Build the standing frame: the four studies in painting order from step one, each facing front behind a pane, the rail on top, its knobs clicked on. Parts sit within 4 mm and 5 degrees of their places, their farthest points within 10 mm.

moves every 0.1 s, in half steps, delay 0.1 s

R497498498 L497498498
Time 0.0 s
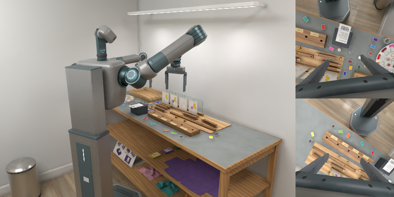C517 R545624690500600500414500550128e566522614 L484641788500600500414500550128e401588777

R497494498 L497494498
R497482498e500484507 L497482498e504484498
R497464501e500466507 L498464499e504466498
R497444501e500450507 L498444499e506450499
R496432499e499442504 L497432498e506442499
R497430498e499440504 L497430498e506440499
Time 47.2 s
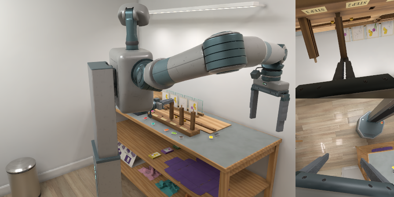C517 R610600471500600500468500595128e549523414 L541646700581498559441500581007e435603711

L494530502
L494530502
L494530502
L494530502
L492528502
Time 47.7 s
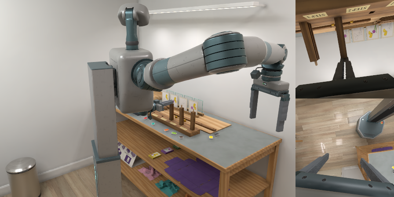C517 R610600471500600500468500595128e549523414 L541650701581498559441500581007e435605710

L492530502
L490530503
L490532503
L499502503499500503500
L499502503497500505500
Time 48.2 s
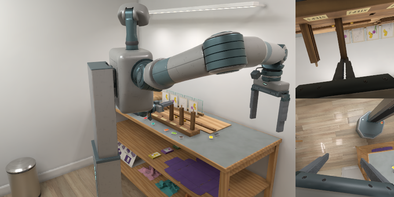C517 R610600471500600500468500595128e549523414 L541651700581497559441500581007e435606709

hold
hold
hold
hold
L492504496497500505500
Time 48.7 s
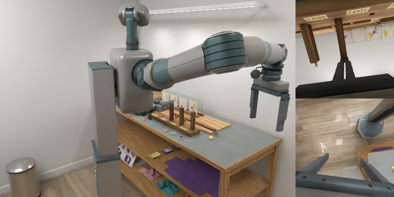C517 R611599472500600500468500595128e549523414 L541651701581498558441500581007e435605709

L492504494497500505522
hold
hold
hold
L496496499
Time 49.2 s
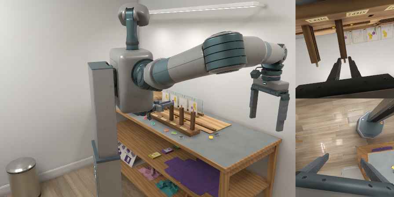C517 R610599472500600500468500595128e549523414 L540651700581500559441500581029e434605710

L487480492
L476464489500498500500
L469452501494494500500
L470452524485490500500
L480464557475484500500
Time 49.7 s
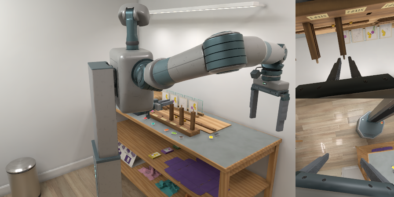C517 R611599472500600500468500595128e549523414 L538647699581501559441500581029e433602711

L492484580466478500500
L502498594460474500500
L505506597456472501488
L506508592456472501500
L505510589454472502500
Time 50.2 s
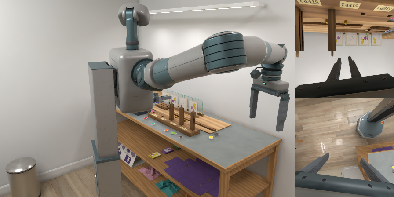C517 R611599472500600500468500595128e549523414 L536644713572515568430516570023e434589716

L505512584454472502500
L505516582454470502500
L504520580455470504500
L503524577455470504500
L502526573457472503500
